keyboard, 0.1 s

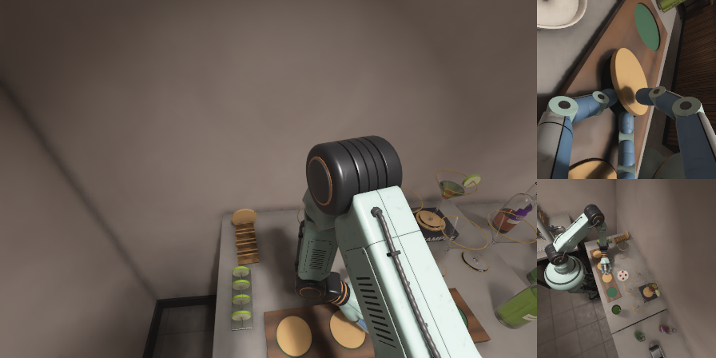R 310 707 249, 83 54 -14, 12 -42 -90, 23, tips 0 -20 146, 18 10 147, -17 9 146. Base. Camera 751, 0 66 75, 100 0 0

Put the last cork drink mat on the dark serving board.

> a3 w1 j1
